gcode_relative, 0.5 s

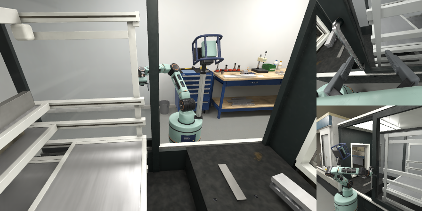R 143 -413 498, 91 8 -42, 10 -100 1, 80. Camera 1384 -370 939, -90 6 -43, 7 100 -1

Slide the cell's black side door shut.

G91 G1 X9.2 Y10.9 Z-24.8 A-0.1 B0.7 C1.6 S79.6
